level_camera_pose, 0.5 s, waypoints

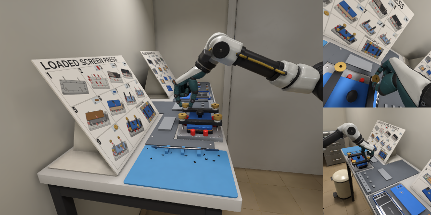R 79 180 589, 0 100 -1, -90 0 44, 8, tips 12 31 124, 16 65 125, 7 43 68, -10 40 61, -21 40 55. Base. Camera 240, -2 31 95, 100 6 0
R520545397500600499410500544008t500500500i500500500m500500500r500500500l500500500 B500500500

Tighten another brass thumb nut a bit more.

R520545397500600500476500597000t508522492i503479492m500501495r500501496l500501497
